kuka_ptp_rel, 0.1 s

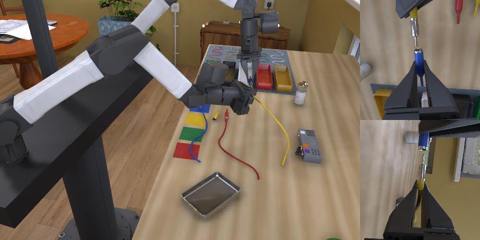R joints 41 64 75 -36 98 97, 581 178 100, 82 53 -22, 23 5 97, 8. L joints -2 45 65 60 85 95, 562 255 106, 17 -9 -98, -98 -12 -16, 12. Camera 604 -698 541, -25 80 -55, 95 30 1

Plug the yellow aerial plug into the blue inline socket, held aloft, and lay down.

R: PTP_REL {A1 0.00, A2 0.00, A3 0.00, A4 0.24, A5 0.00, A6 0.00}
R: GRIP(0.0)
L: PTP_REL {A1 0.02, A2 0.00, A3 0.00, A4 -0.21, A5 0.00, A6 0.04}
L: GRIP(1.9)
